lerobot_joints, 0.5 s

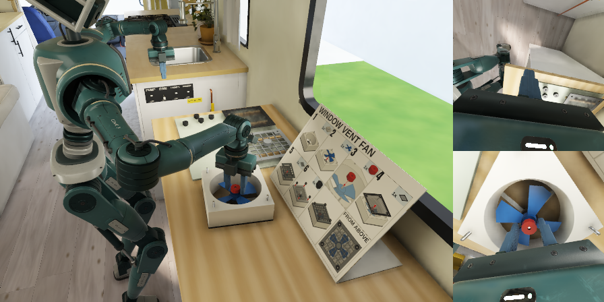R joints 59 80 -68 109 -98 85 165, 386 -412 920, 0 -1 -100, 68 -73 1, 40. L joints 96 76 -86 129 98 -97 -43, 338 297 1034, 0 0 -100, 99 -11 0, 0. Torso joints 416. Base. Camera 89 -1067 1543, 31 77 -56, 93 -38 0
{"right_j1.pos": 59.4, "right_j2.pos": 80.4, "right_j3.pos": -67.8, "right_j4.pos": 108.9, "right_j5.pos": -97.8, "right_j6.pos": 84.5, "right_j7.pos": 165.2, "right_grip.pos": 36, "left_j1.pos": 96.2, "left_j2.pos": 75.8, "left_j3.pos": -85.8, "left_j4.pos": 128.7, "left_j5.pos": 97.7, "left_j6.pos": -96.8, "left_j7.pos": -42.8, "left_grip.pos": 0, "t1.pos": 415.8, "forward.pos": 0.0, "left.pos": 0.0, "turn_left.pos": 0.0}

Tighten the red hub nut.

{"right_j1.pos": 58.5, "right_j2.pos": 80.3, "right_j3.pos": -66.7, "right_j4.pos": 108.6, "right_j5.pos": -97.7, "right_j6.pos": 84.9, "right_j7.pos": 104.5, "right_grip.pos": 36, "left_j1.pos": 96.2, "left_j2.pos": 75.8, "left_j3.pos": -85.9, "left_j4.pos": 128.7, "left_j5.pos": 97.6, "left_j6.pos": -96.8, "left_j7.pos": -42.8, "left_grip.pos": 0, "t1.pos": 415.8, "forward.pos": -0.1, "left.pos": 0.0, "turn_left.pos": 0.0}
